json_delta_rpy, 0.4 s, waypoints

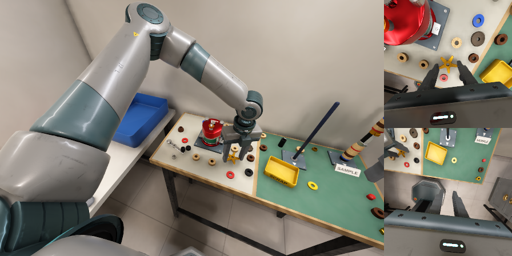R 435 -247 1047, 0 0 -100, 8 -100 0, 29. L 534 45 816, 0 1 -100, 56 -83 0, 59. Base. Camera 130 35 1319, 66 33 -67, 44 -90 0

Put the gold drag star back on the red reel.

{"right": {"position": {"x": -0.2, "y": 0.0, "z": 0.2}}, "left": {"position": {"x": 6.4, "y": 14.6, "z": 87.7}, "rotation": {"roll": -0.3, "pitch": 0.1, "yaw": 23.6}, "grip": 0.38}}
